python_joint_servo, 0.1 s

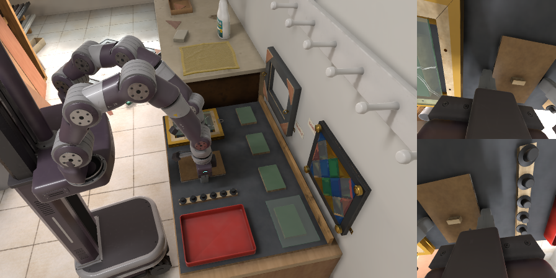R joints 10 29 31 96 6 25 -6, 432 -247 33, 1 4 -100, -16 -99 -4, 0. L joints -35 50 15 73 4 41 23, 457 -101 34, -2 -4 -100, -16 -99 4, 0. Torso joints 635. Base. Camera 264 -912 923, 20 68 -71, 94 -33 -5
right.servo_j([0.178, 0.498, 0.534, 1.679, 0.096, 0.431, -0.105])
right.gripper.move(0.000)
left.servo_j([-0.611, 0.867, 0.264, 1.279, 0.066, 0.718, 0.397])
left.gripper.move(0.000)
torso.move(0.635)
base.move(0.000, 0.000, 0.000)

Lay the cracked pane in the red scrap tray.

right.servo_j([0.167, 0.439, 0.509, 1.707, 0.087, 0.488, -0.083])
left.servo_j([-0.598, 0.803, 0.254, 1.312, 0.066, 0.760, 0.386])
